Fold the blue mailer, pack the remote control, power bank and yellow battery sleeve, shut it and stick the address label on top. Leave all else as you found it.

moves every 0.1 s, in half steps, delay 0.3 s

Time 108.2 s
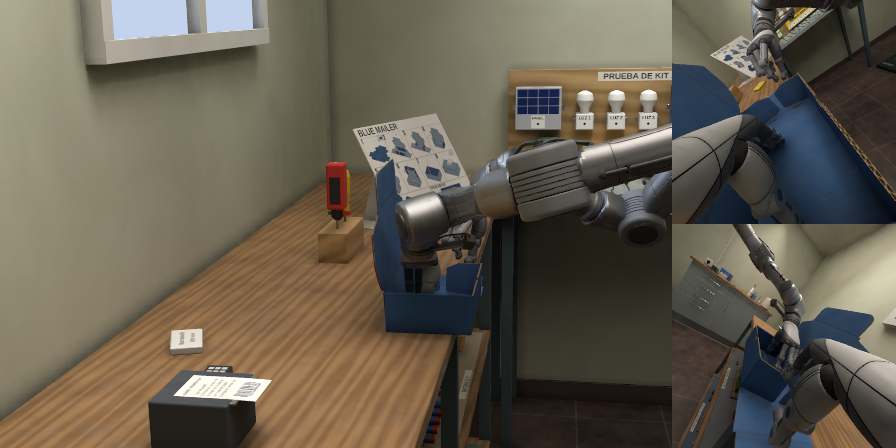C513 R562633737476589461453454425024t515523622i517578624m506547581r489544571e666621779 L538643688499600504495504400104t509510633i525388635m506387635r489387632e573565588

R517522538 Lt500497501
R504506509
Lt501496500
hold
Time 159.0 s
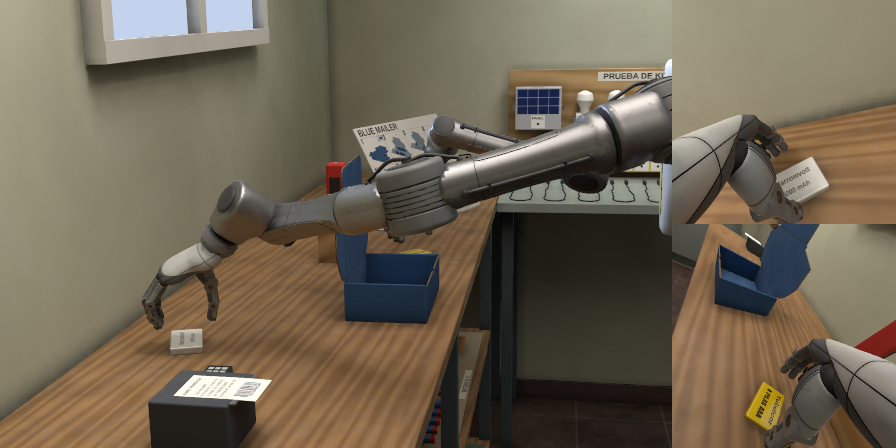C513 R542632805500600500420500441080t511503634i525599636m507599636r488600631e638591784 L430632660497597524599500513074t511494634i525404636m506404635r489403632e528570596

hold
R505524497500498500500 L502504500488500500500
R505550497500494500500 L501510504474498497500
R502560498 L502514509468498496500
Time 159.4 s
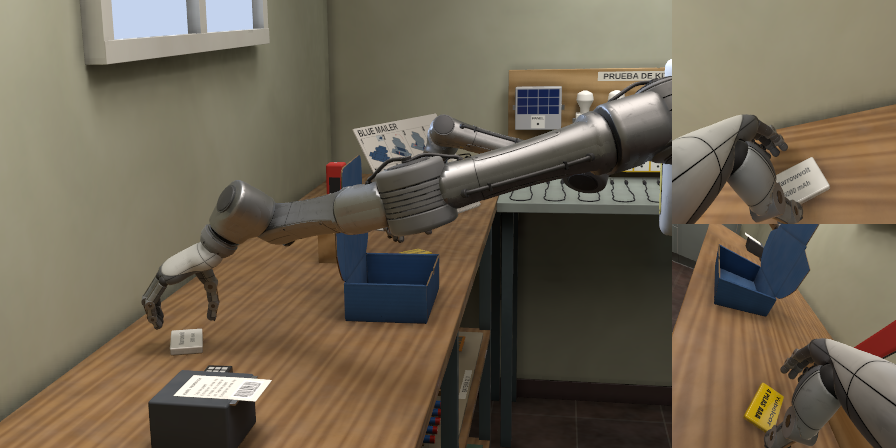C513 R542632805500600500420500441080t511503634i525599636m507599636r488600631e638591784 L430632660497597524599500513074t511494634i525404636m506404635r489403632e528570596

R500544500 L502516509468500496500
R502522498 L504522503478500498500
Rt500501500i500499500m499498500r500499500 L504524501490500500500t500498500i500501500m500502500r500501500
Rt501505500i500496500m499495500r500495500 L505532497t501495500i500504500m500505500r500504500
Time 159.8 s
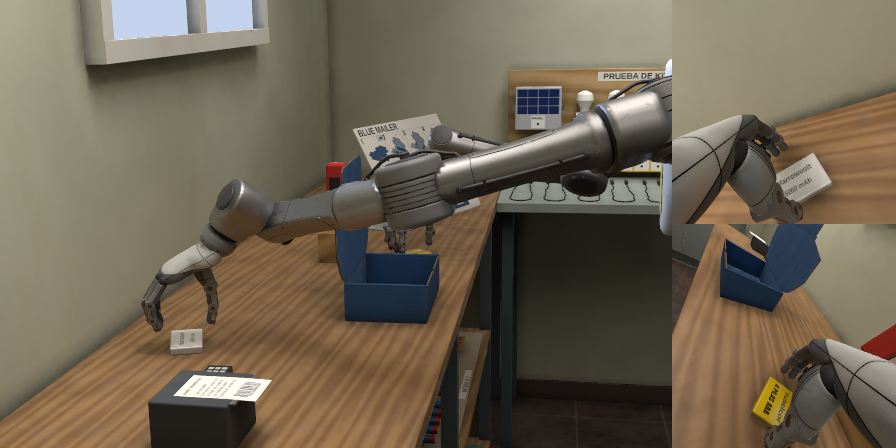C513 R542638805500600500421500439080t511503634i525599636m507599636r488600631e637593782 L430634660498599513599500514074t511494634i525404636m506404635r489403632e528570604

Rt501508500i500492500m500492500r500492500 L504534499t501491500i500508500m500508500r500508500
Rt502510500i500490500m500490500r500490500 L504522499t502489500i500510500m500510500r500510500
Rt502511500i500489500m500489500r500489500 L504506499t502490500i500511500m500511500r500511500
Rt500502500i500499500m500499500r500495500 Lt500497500i500501500m500501500r500506500
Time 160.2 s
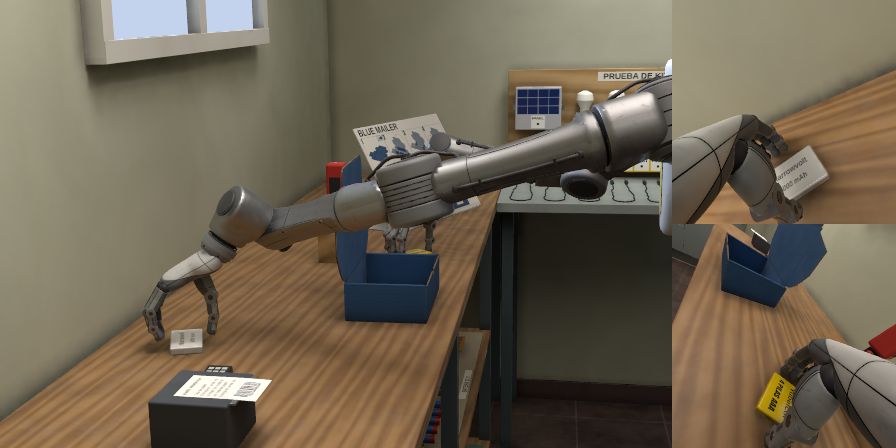C513 R542643805500600500421500438078t511504634i525598636m506598635r488598631e637594781 L430640660500600500599500514071t512492634i525405636m506406635r489404632e529572613

Rt500509499i499496499m500498499r500497500 Lt500492499i499502499m500500499
Rt501518498i499492499m500497499r500498500 Lt501483498i499506499m500502499r500502499
Rt501522497i499489499m500494499 Lt501479497i499509499m500504499r500503499
Rt501520497r501497499 Lt501478496i500512499m500508499
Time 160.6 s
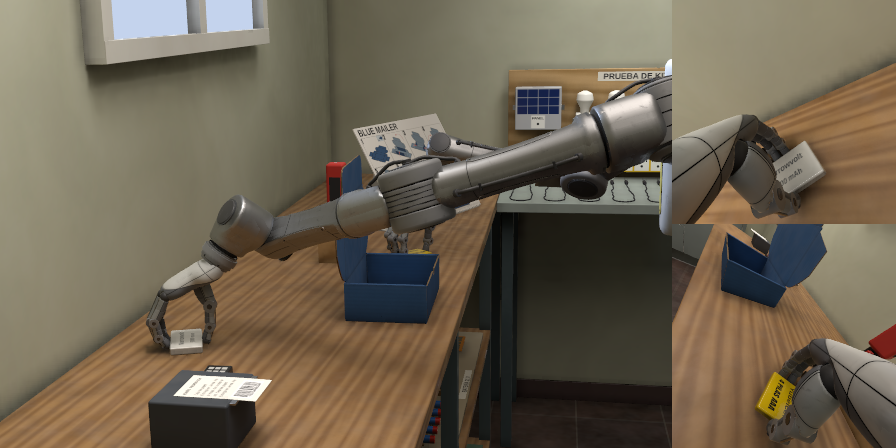C513 R542643805500600500421500438059t512513634i525588636m506588635r488587632e636594781 L430643660500600500599500514053t513484634i525415636m506415636r489415632e530574615

Rt501522497i499486499m500492499 Lt501479496i500513498
Rt501522497 Lt501479496m500508499
Rt501522497 Lt501479496
Rt501522496r500497500 Lt501478496
Rt501522496 Lt501478496
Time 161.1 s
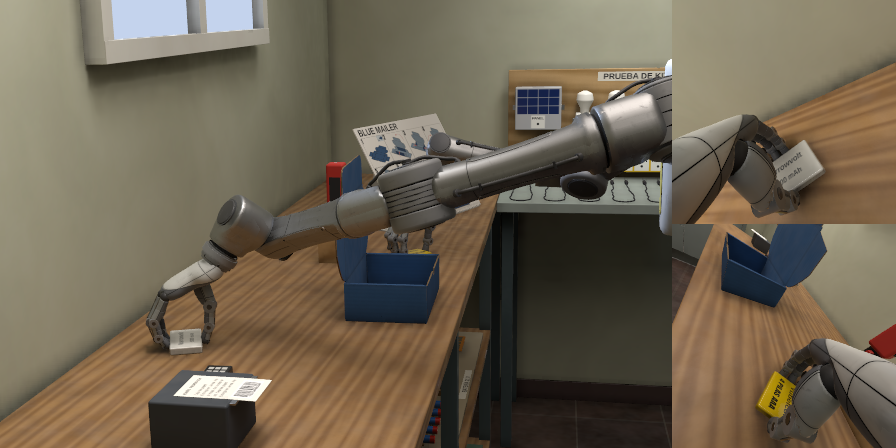C513 R542643805500600500421500439057t513515634i525588635m506588635r489588631e636594781 L430643660500600500599500514051t513482634i525415635m506414635r489415631e530574615

Rt501522496 L507498497t501478496
Rt501522496 L507498495t501478496
Rt501522496 Lt501478496
Rt501522496 Lt501478496
Rt501522496 L505498497t501478496i499512499
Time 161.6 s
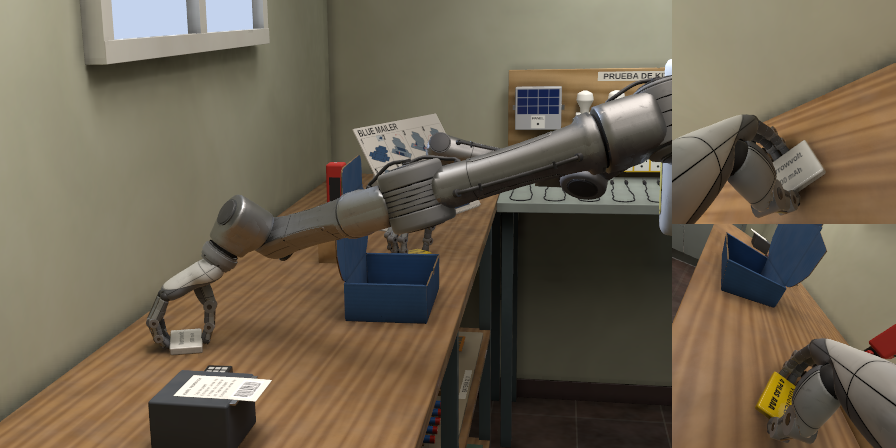C513 R542643805500600500421500438057t513515634i525588635m506588635r489587631e636594781 L430643660500600500599500514051t513482634i525415635m507415635r489415631e530574615

Rt501522497 Lt501478496
R502490498t501522497 L505488497t501478496
R502474498t501522497 L505468497t501478496
R503448496t501523496 L509444496t501478496
R504426491t501523496 L518424491t501478496e485458462
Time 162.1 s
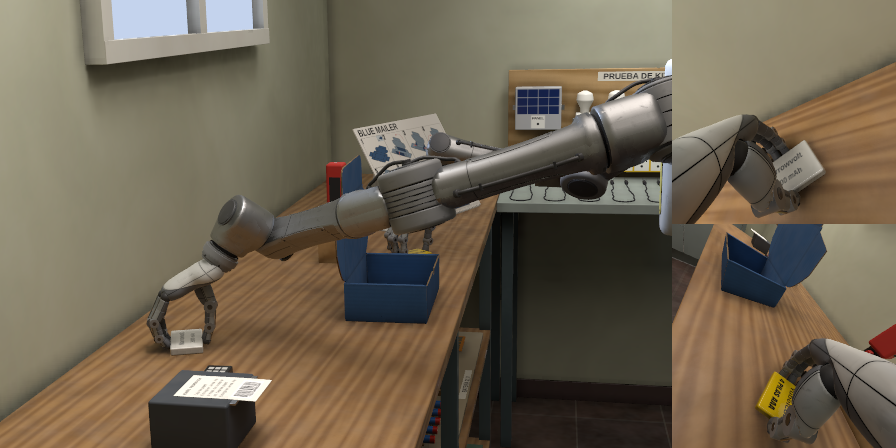C513 R542643805500600500421500438057t513515634i525588635m506588635r489587631e636594781 L430643660500600500599500514051t513482634i525415636m507415635r489415631e529574614

R503422474500510500500t501523496 L536430481t501478496
R501432451500528500500t501523496 L557452468500502500500t501478496
R503444431500546500500t500523496 L580476457500506498500t501478496
R503452413500556500500t500523496 L594490447500506498500t501478496
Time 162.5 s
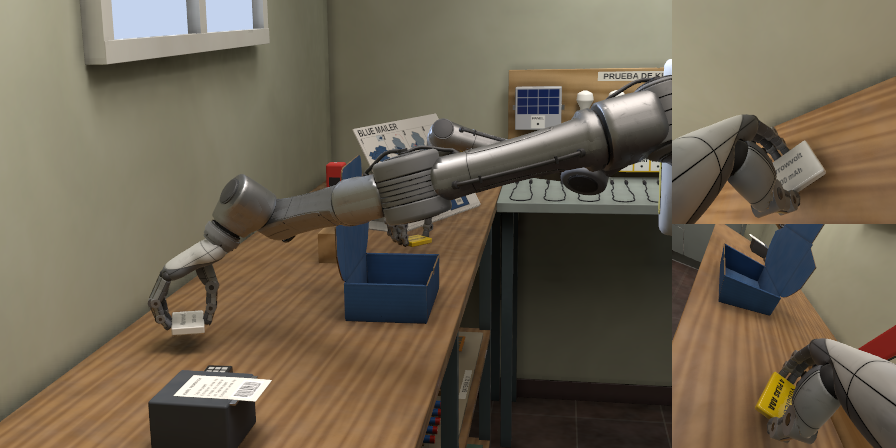C513 R542632804500600500421500439057t513514634i525587636m506587635r489587631e638592783 L432632659499600500599501514051t513482634i525415636m507415635r489415631e528569607

R503456403500558500500t500523496 L603494445500506498500t501478495e519486392
R502458398498560502500t500523496 L605496445500506498500t501478495
R501466423498548502500t500523496 L603494453499506496500t501478496
R500482459t500523496 L601492461499506496500t500478496
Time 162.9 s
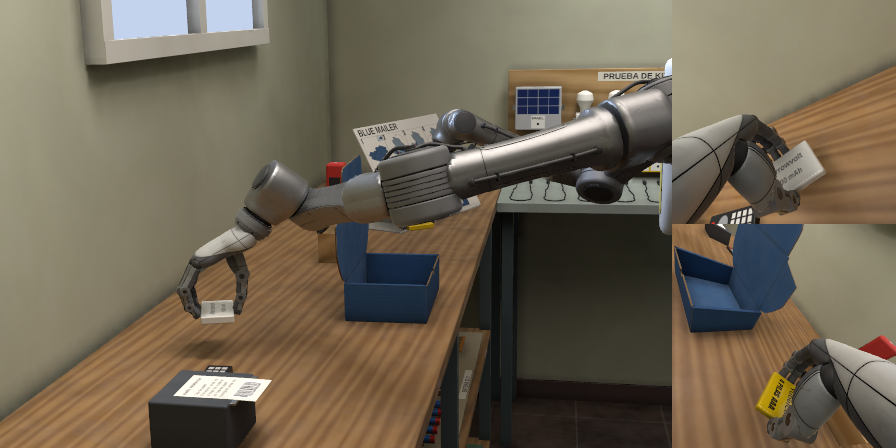C513 R542621790500600501405501468057t513514634i525587636m506587635r489587631e646597783 L448627650499600500599501511051t513482634i525415636m507415635r489415631e528565584

R502494490500506500500t500523496 L600488471501506496500t500478496e522482441
R502500500t500523496 L600484481500506498500t500478496e523482445
Rt500523496i500488498 L600478491498508498500t500478496e518482459
Rt500523496 L602476502498510498500t500478496e514484470
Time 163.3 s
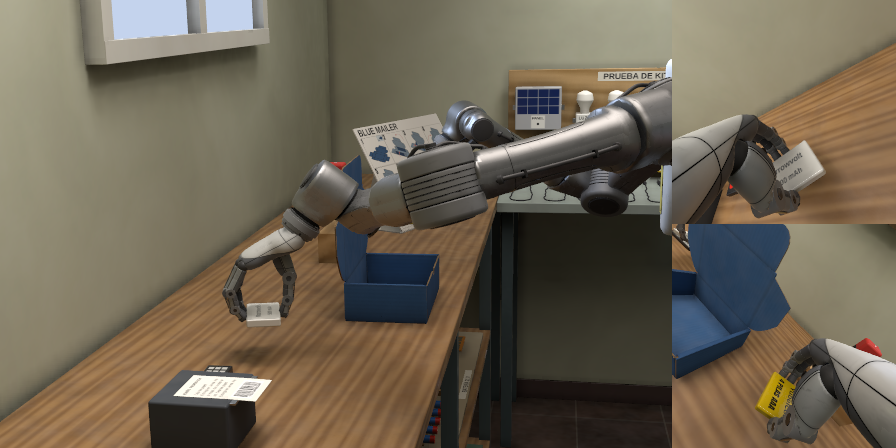C513 R542616777500600500400500494057t513514634i525587636m507587635r489587631e646604779 L466626642499600500600501507051t513482634i525415636m507415635r489415631e534561565

Rt500523496r499497500 L603470516500512498500t500478496e507486485
Rt500523497i499488499 L600466528500512498500t500478496e500490498
Rt500523497 L598464542498512498500t500478496e491498515
Rt500523497 L592464553498510498500t500478496e481502533
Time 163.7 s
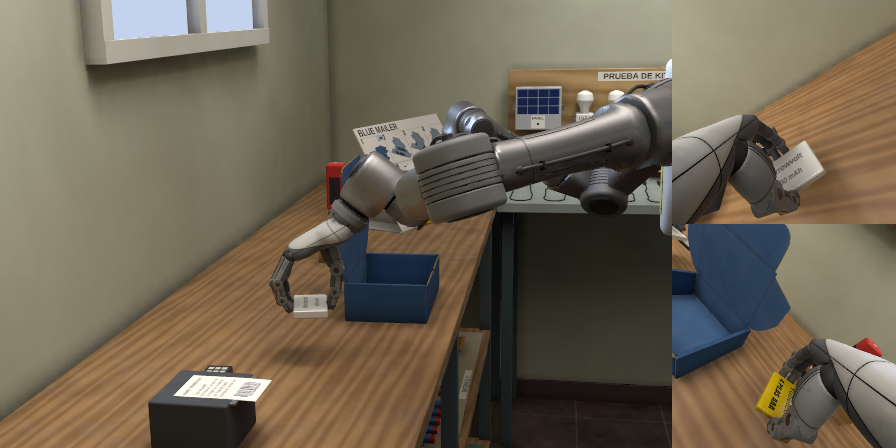C513 R542616777500600500400500494057t513514634i526587635m507587635r489587631e646604779 L488621640499600500600501501051t513482634i525415636m507415635r489415631e538557555

Rt500523496 L583470563500512498500t500478496e476510550
Rt500523496r501497500 L575474574500512498500t500478496e469510563
Rt500523496 L563480582500510498500t500478496
Rt500522496 L553488584498508498500t500478496
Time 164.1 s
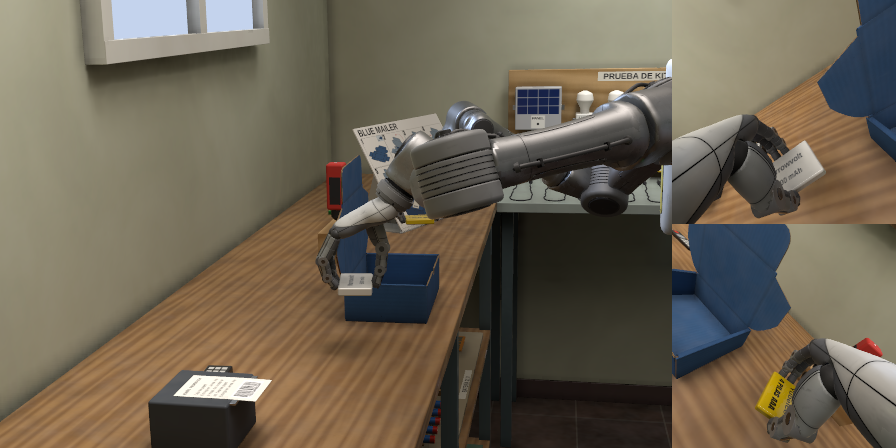C513 R542616777500600500400500494057t513514634i526588635m507588635r488587631e646604779 L507614649499600500600501493051t513482634i525415636m507415635r489415631e537556556

Rt500522496 L540494587t500478496
Rt500522496 L533500592500504498500t500478495
Rt500522497 L525504599500504500500t500478495e479520604
Rt500522497 L518510605500506500500t500478496e486518611
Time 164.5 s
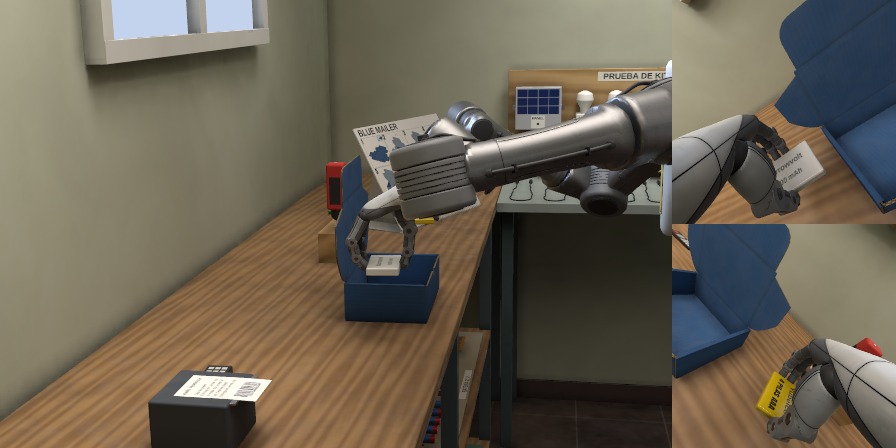C513 R542616777500600500400500494057t513514634i526588635m507588635r489587632e646604779 L519611665500600500599500486051t513482634i525415636m507415635r489415631e531560571

Rt500522497 L513512611t500478496e492518613
Rt500523496 L511514610502504500500t500478496e499518608
Rt500523496 L511512610502504500500t500478496e505514607
Rt500523496 L511512610502504500500t500478496e512512606
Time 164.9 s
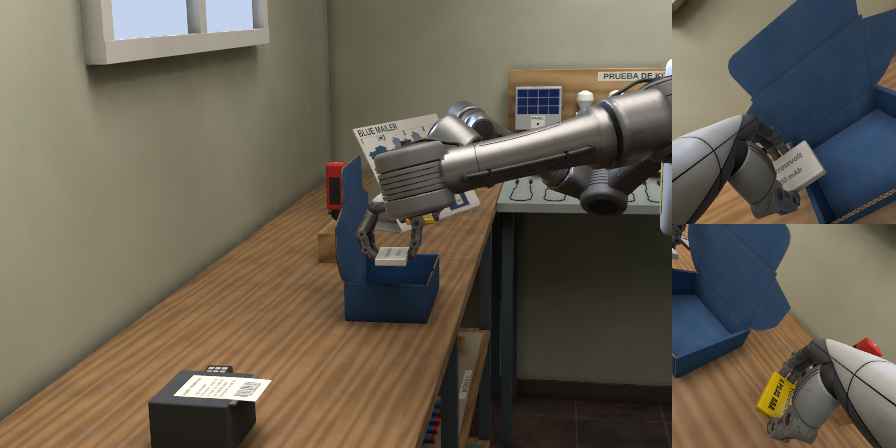C513 R542616777500600500400500494057t513514634i526587635m507588635r489587632e646604779 L523613686500600499599500483051t513482634i525415636m507415635r489415631e527564592

Rt500523496 L508510585502504500500t500478496e512510582
Rt500523497 L504504544t500478496e508506542
Rt500523497 Lt500478496
Rt500523496 Lt500478496r500503500
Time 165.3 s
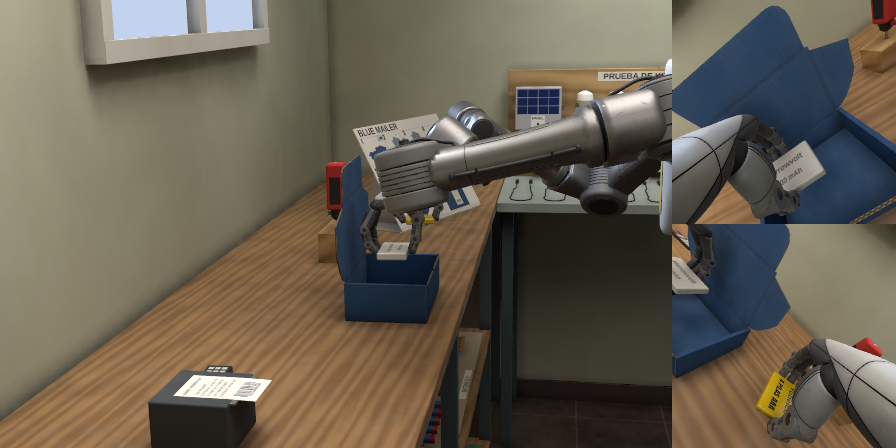C513 R542616777500600500400500494057t513514634i526587635m507588635r489587632e646604779 L525616706501600499598499481051t513482634i525415636m507415635r489415631e528567615

Rt500523496 L501498494t500478496
Rt500523496 Lt500478496
Rt500522496 Lt500478496
R502500498t500522496 L498498498t500478496
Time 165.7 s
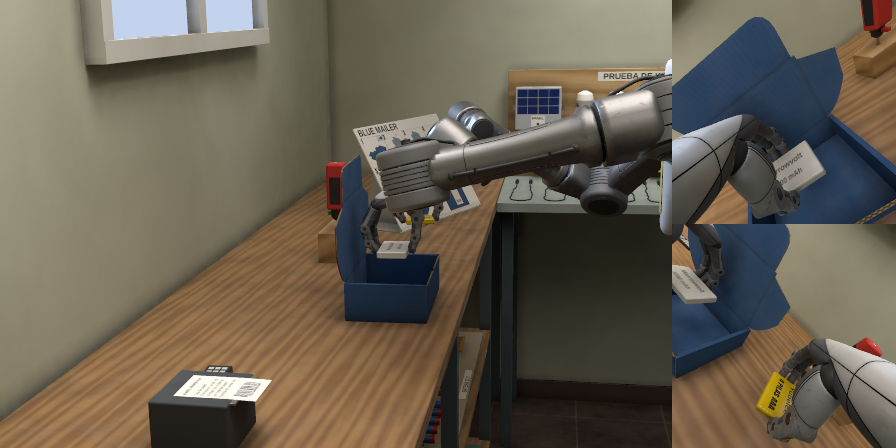C513 R542616777500600500400500494057t513514634i526587635m507588635r489587632e646604779 L525617712500600500598500480051t513482634i525415636m507415635r489415631e529567620

Rt500522496 L496498497t500478496
Rt500522496 Lt500478496
Rt500522497 L500498498t500478496
R500498498t499522497r500496499 Lt499478496
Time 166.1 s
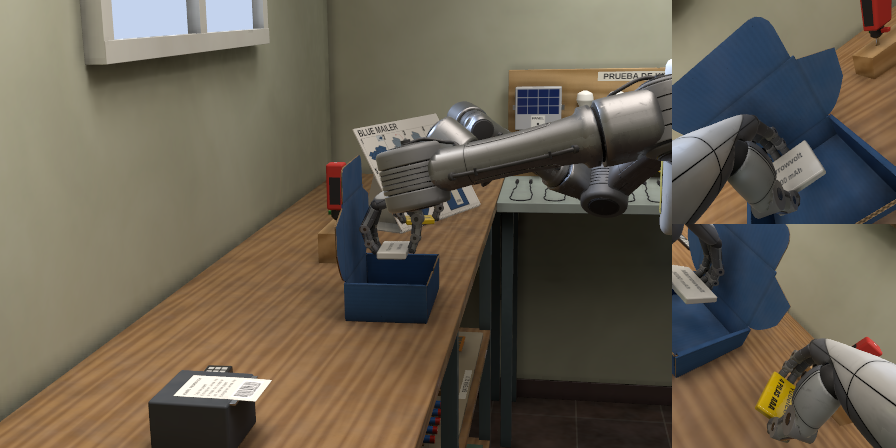C513 R543616778500600500400500494057t513514634i526587635m507588635r489587632e646604779 L525617712500600500598500480051t513482634i525415636m507415635r489415631e529567620

Rt499522497 L502502498t499478496
Rt500523496 L504524499t499478495
Rt500523496r500497500 L506550501t499478495
Rt500523496 L504570501t499478496
Rt499523496 L502574500t499478496e512538502
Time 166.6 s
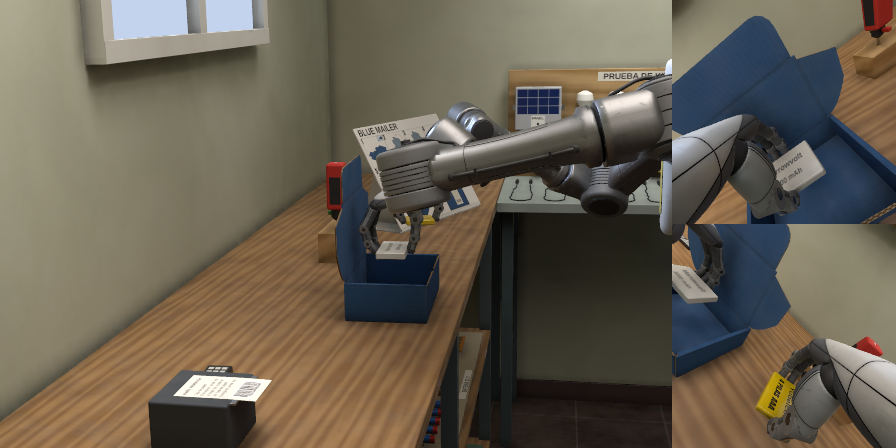C513 R542616778500600500400500494057t513514634i525587635m507587635r488587631e646604779 L525617712500600500598500480051t513482634i525415636m507415635r489415631e529568620

Rt499523496 L502572498t499478496e512534502
Rt499523496 L501562496t499478496e512532502
Rt499523496 L503550496t499478496e510528502
Rt499523496 L503532496t499483497i499509499m500505499r500502500
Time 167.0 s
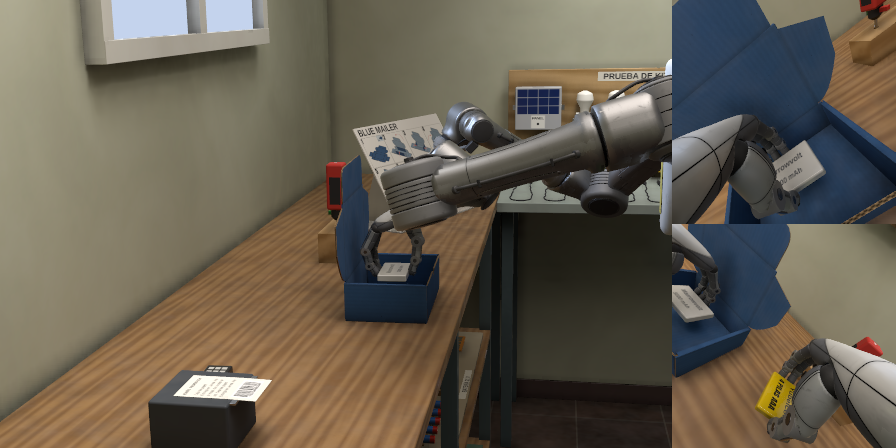C513 R542616778500600500400500494057t513514634i525587635m507587635r488587631e646604779 L525630713501600500598499480051t513482634i525415636m507415635r489415632e531575620

Rt499523496 L502518498t500494500i500503500m500502500r500501500
Rt499523496 L500506498t500501500i500499500m500499500r500499500
Rt499523496
Rt499523496 Li500499500m500499500r500499500
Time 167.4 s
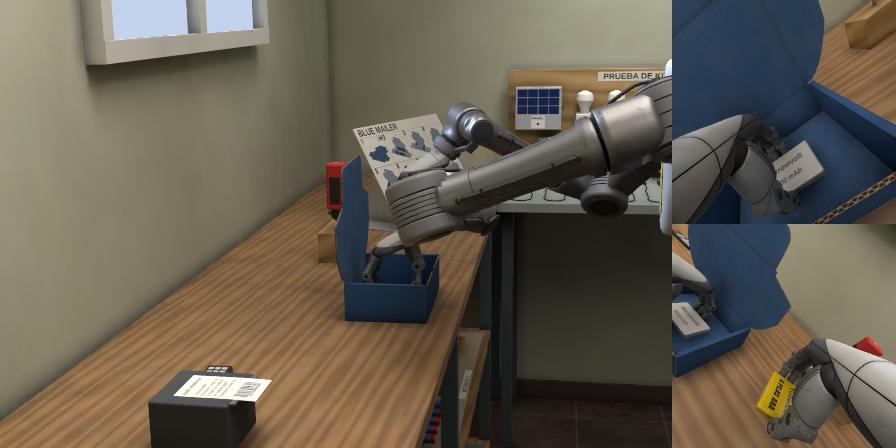C513 R542616777500600500400500494057t513514634i525587635m507587635r488587631e646604779 L525641713500600500598500480051t513482634i525415636m507415635r489415632e533580620

Rt499523496 Lt500500499i500499500m500499500r500498500
Rt499523496 Lt500502500i500497500m500497500r500497500
Rt499523496 Lt499507500i500493500m500492500r500493500
Rt499523496 Lt499508501i500491500m500491500r500493500
Rt499523496 Lt499505500i500494500m500492500
Rt499523496 Li500499500m500495500
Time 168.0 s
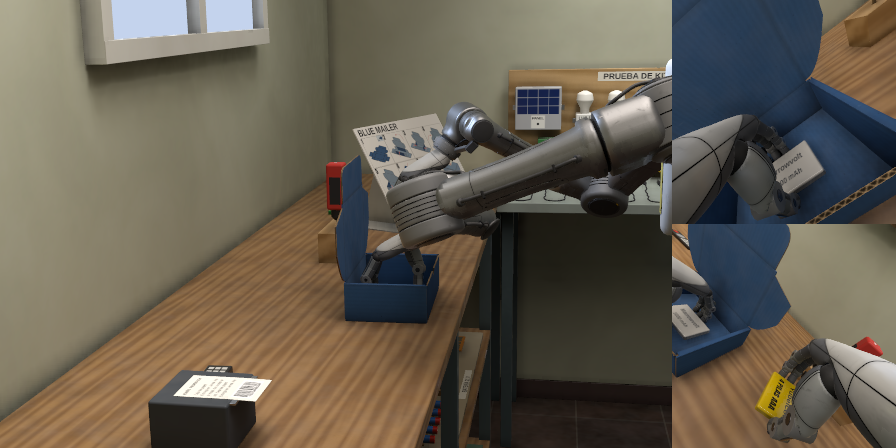C513 R542616778500600500400500494057t513514634i525587635m507587635r488587631e646604779 L525642713500600500598500480056t513485633i525413636m507413635r489412632e533581620

Rt499523496
Rt499523496 L501498496m500501500
Rt499523496
Rt499523496 Lm500503500
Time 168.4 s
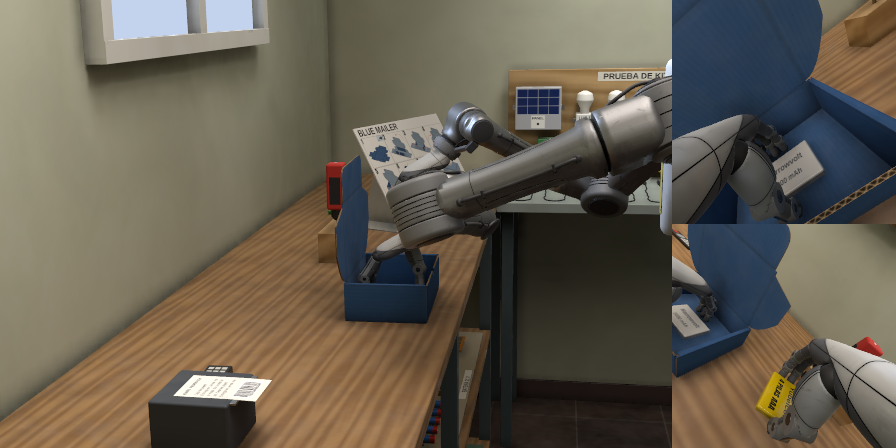C513 R542616777500600500400500494057t513514634i525587635m507587635r488587631e646604779 L525642713500600500598500480071t512492634i525405636m507403635r489406632e533581620

Rt499523496 L500498498
Rt499523496
Rt499523496 L500476498t500501500i500499500m500499500r500499500
Rt499523496 L500440498
Rt499523496 L500412498m499500500e485454503
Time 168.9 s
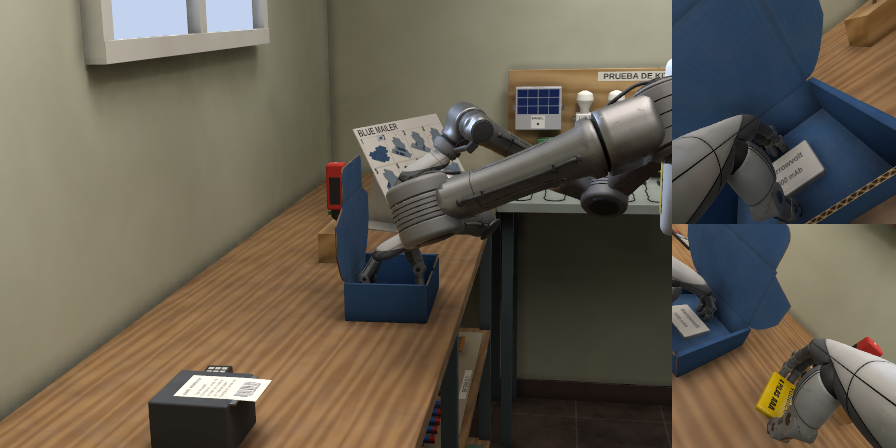C513 R542616777500600500400500494057t513514634i525587635m507587635r488587631e646604779 L525642713500600500598500480070t512492634i525406636m507405635r489406632e533581620

Rt499523496 L502404498m500501500e485448505
Rt499523496 L500410488t501496500i500502500m500504500r500503500e484450497
Rt499523496 L496426471t501495500i500504500m500505500r500504500
Rt499523496 L488450445m500505500r500504500
